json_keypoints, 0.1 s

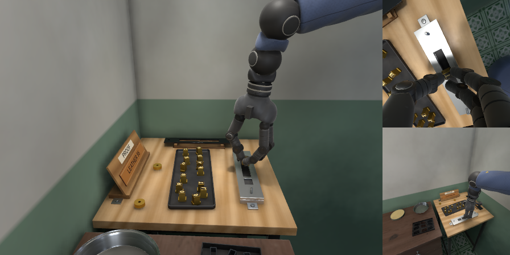R 810 -285 58, 9 6 -99, -99 -5 -10, 4, tips 0 -14 176, 15 16 178, -15 9 177. Base. Camera 529 341 406, 56 -75 -36, -80 -60 -1
{"arm": {"points": [799.0, -292.8, 177.2, 822.2, -284.5, 59.2, 798.3, -285.7, 56.8], "thumb": [0.0, -14.2, 176.3], "index": [15.2, 15.9, 178.4], "middle": [-15.2, 8.7, 177.1]}, "base": [0.0, 0.0, 0.000]}

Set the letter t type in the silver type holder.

{"arm": {"points": [801.6, -292.3, 175.2, 821.5, -285.0, 56.6, 801.6, -286.1, 54.9], "thumb": [0.0, -11.0, 175.0], "index": [15.2, 11.4, 177.0], "middle": [-15.2, 9.0, 177.1]}, "base": [0.1, 0.2, 0.001]}
